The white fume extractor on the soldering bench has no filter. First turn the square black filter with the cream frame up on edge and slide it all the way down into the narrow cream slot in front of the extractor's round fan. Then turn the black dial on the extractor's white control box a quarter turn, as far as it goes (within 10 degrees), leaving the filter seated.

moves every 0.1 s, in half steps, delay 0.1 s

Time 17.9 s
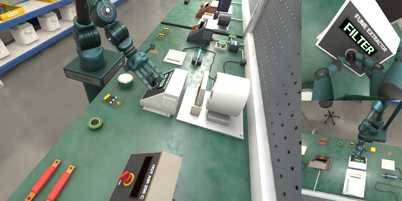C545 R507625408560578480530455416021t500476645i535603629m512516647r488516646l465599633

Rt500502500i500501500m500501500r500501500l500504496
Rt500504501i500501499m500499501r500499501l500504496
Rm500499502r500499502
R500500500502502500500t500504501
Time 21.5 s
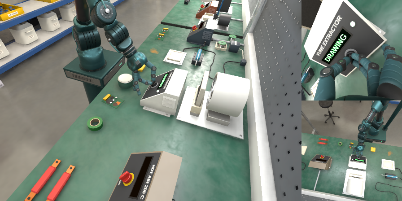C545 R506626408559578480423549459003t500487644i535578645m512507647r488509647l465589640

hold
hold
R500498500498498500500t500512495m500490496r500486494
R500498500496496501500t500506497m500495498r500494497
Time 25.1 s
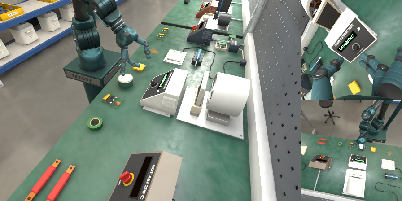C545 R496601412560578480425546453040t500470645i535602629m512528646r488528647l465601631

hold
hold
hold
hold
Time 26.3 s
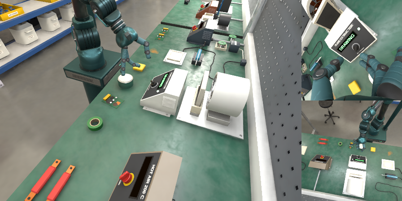C545 R496601412560578480425546453040t500470645i535602629m512528646r488528647l465601631

hold
hold
hold
hold
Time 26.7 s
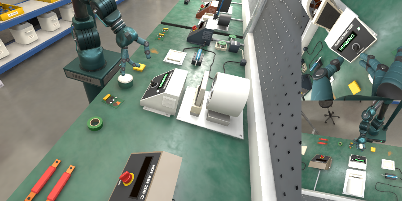C545 R496601412560578480425546453040t500470645i535602629m512528646r488528647l465601631

hold
hold
hold
hold
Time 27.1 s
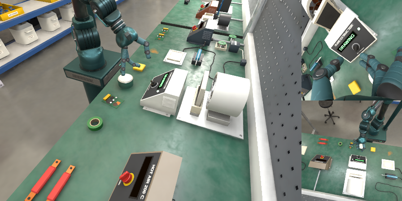C545 R496601412560578480425546453040t500470645i535602629m512528646r488528647l465601631

hold
hold
hold
hold
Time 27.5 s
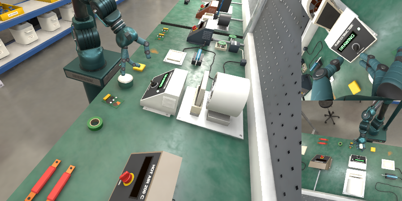C545 R496601412560578480425546453040t500470645i535602629m512528646r488528647l465601631

hold
hold
hold
hold
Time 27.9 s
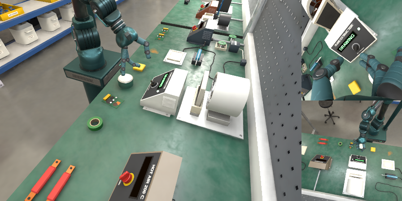C545 R496601412560578480425546453040t500470645i535602629m512528646r488528647l465601631

hold
hold
hold
hold
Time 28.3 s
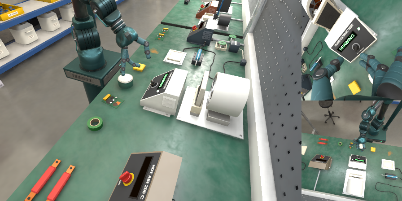C545 R496601412560578480425546453040t500470645i535602629m512528646r488528647l465601631

hold
hold
hold
hold
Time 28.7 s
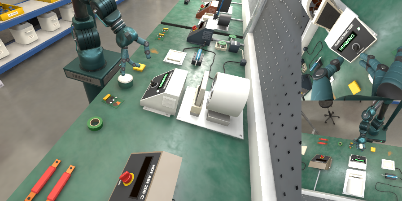C545 R496601412560578480425546453040t500470645i535602629m512528646r488528647l465601631

hold
hold
hold
hold
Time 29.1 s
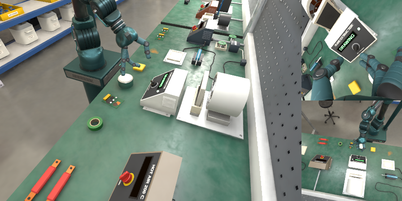C545 R496601412560578480425546453040t500470645i535602629m512528646r488528647l465601631

hold
hold
hold
hold
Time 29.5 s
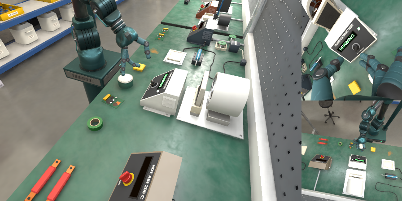C545 R496601412560578480425546453040t500470645i535602629m512528646r488528647l465601631

hold
hold
hold
hold
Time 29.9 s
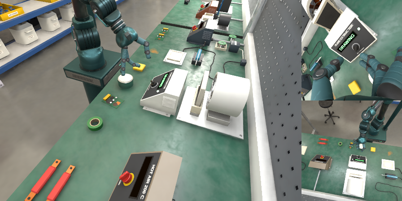C545 R496601412560578480425546453040t500470645i535602629m512528646r488528647l465601631

hold
hold
hold
hold
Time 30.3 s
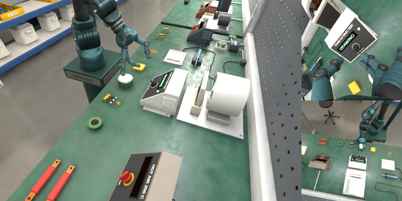C545 R496601412560578480425546453040t500470645i535602629m512528646r488528647l465601631

hold
hold
hold
hold
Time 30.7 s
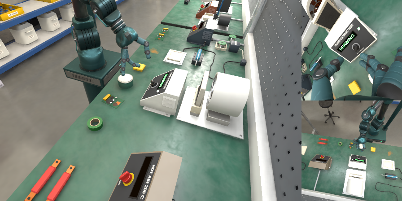C545 R496601412560578480425546453040t500470645i535602629m512528646r488528647l465601631

hold
hold
hold
hold
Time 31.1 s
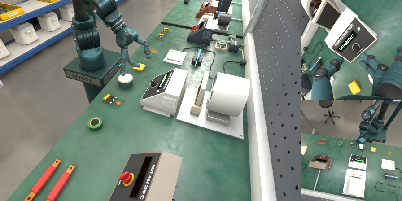C545 R496601412560578480425546453040t500470645i535602629m512528646r488528647l465601631

hold
hold
hold
hold
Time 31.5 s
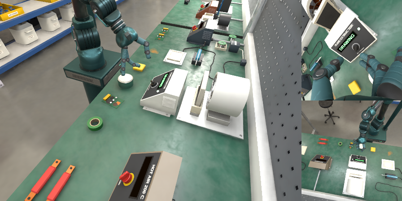C545 R496601412560578480425546453040t500470645i535602629m512528646r488528647l465601631

done
